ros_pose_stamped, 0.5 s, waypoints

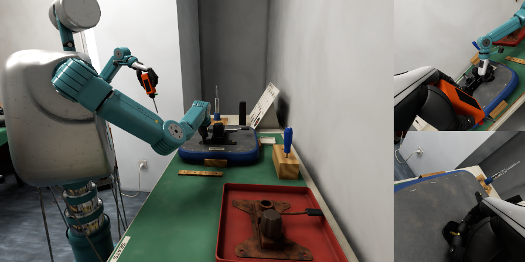R 577 -35 76, 12 -7 -99, 50 86 0, 0, tips 18 35 106, 19 56 108, 7 44 67. L 416 252 347, 15 -15 -98, -69 69 -21, 36, tips 16 -22 124, 21 -72 126, 5 -73 125. Base. Camera 44 -945 492, 45 83 -32, 87 -49 -5
right_pose: {position: {x: 0.5775, y: -0.0355, z: 0.0758}, orientation: {x: 0.260, y: 0.963, z: -0.019, w: 0.066}}
right_gripper: {position: 0.0000}
right_thumb: {thumb_x: 0.0181, thumb_y: 0.0355, thumb_z: 0.1055}
right_index: {index_x: 0.0186, index_y: 0.0563, index_z: 0.1076}
right_middle: {middle_x: 0.0068, middle_y: 0.0443, middle_z: 0.0666}
left_pose: {position: {x: 0.4155, y: 0.2524, z: 0.3469}, orientation: {x: -0.382, y: 0.918, z: -0.097, w: 0.041}}
left_gripper: {position: 0.0361}
left_thumb: {thumb_x: 0.0157, thumb_y: -0.0215, thumb_z: 0.1242}
left_index: {index_x: 0.0210, index_y: -0.0721, index_z: 0.1257}
left_middle: {middle_x: 0.0046, middle_y: -0.0732, middle_z: 0.1254}
base: {forward: 0.0000, left: 0.0000, turn_left: 0.000}

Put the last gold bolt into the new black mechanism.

right_pose: {position: {x: 0.5778, y: -0.0358, z: 0.0802}, orientation: {x: 0.254, y: 0.940, z: -0.061, w: 0.219}}
right_thumb: {thumb_x: 0.0183, thumb_y: 0.0373, thumb_z: 0.1047}
right_index: {index_x: 0.0185, index_y: 0.0540, index_z: 0.1065}
right_middle: {middle_x: 0.0068, middle_y: 0.0439, middle_z: 0.0668}
left_pose: {position: {x: 0.4153, y: 0.2525, z: 0.3480}, orientation: {x: -0.382, y: 0.918, z: -0.097, w: 0.041}}
left_gripper: {position: 0.0211}
left_thumb: {thumb_x: 0.0185, thumb_y: -0.0515, thumb_z: 0.1143}
left_index: {index_x: 0.0193, index_y: -0.0482, index_z: 0.1178}
left_middle: {middle_x: 0.0036, middle_y: -0.0662, middle_z: 0.1224}
base: {forward: 0.0002, left: 0.0001, turn_left: 0.000}
